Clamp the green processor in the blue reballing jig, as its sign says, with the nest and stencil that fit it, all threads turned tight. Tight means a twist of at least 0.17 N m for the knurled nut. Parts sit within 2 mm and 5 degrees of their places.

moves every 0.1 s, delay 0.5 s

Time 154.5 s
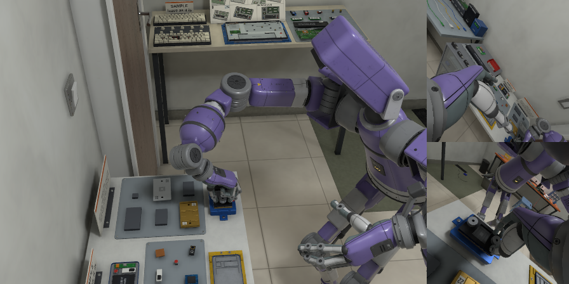C539 R500744483501600499591500542026t515526625i524566625m506567625r490540562e511684531 L547671392435531569562469572096t515512623i521394624m504394625r487393622e631714388

R500500500500439500500
R500500500500439500500
R500500500500439500500
R500500500500440500500e496497541
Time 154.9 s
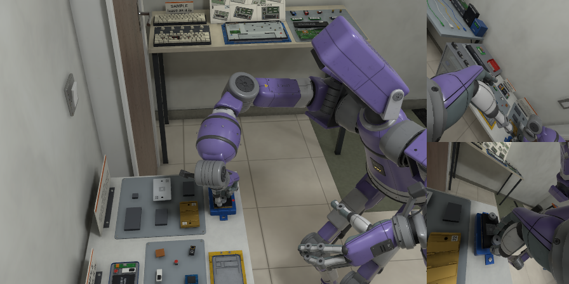C539 R500744483501600500524500597027t515526625i523567625m506567625r490541565e514674525 L547671392435531569562469572096t515512623i521394624m504394625r487393622e631714388

R500500500500440500500e495507549
R501500500500439500500e495519560
R500500500500439500500
R500500501500440499500
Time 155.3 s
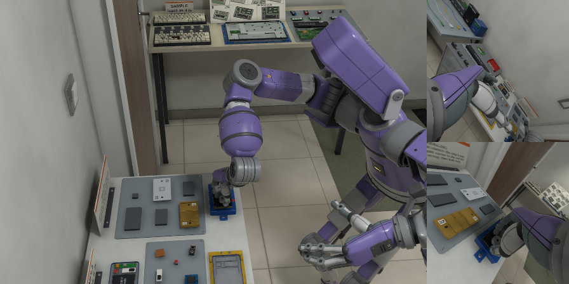C539 R500744483500600500438500579027t515526625i523567625m506567625r490541566e514667533 L547671392435531569562469572096t515512623i521394624m504394625r487393622e631714388

R500500500499443500500
R499500500499465500500
R498500501499486500500
hold
